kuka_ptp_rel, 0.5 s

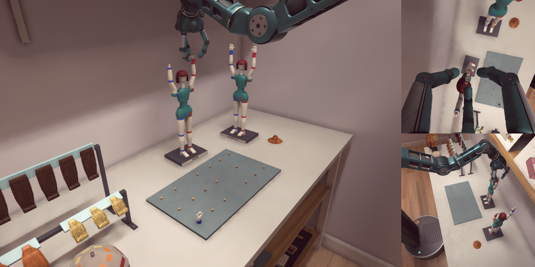R joints 1 54 63 -21 -70 -168, 722 -78 413, 13 -22 -97, -94 28 -19, 39, tips 0 -28 152, 24 14 152, -25 14 153. Torso joints 832. Base. Camera -10 674 596, 61 -66 -44, -74 -67 -2

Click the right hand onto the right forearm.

PTP_REL {A1 -4.85, A2 -13.43, A3 24.93, A4 0.08, A5 -0.64, A6 0.24}
